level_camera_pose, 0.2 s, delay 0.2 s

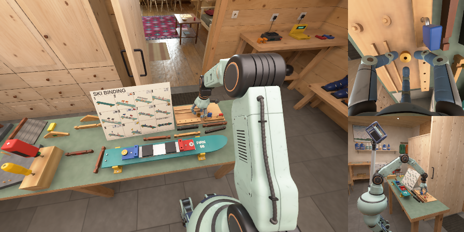R 175 640 532, 0 100 -1, -55 0 -83, 40, tips 0 -28 146, 25 14 147, -24 14 146. Base. Head -9 52. Camera 678, 0 78 62, 100 0 0
R544660383500600499445500417040t500500500i500500500m500500500 B500500500 E500500

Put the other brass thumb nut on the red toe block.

R544663383500600500445500417040
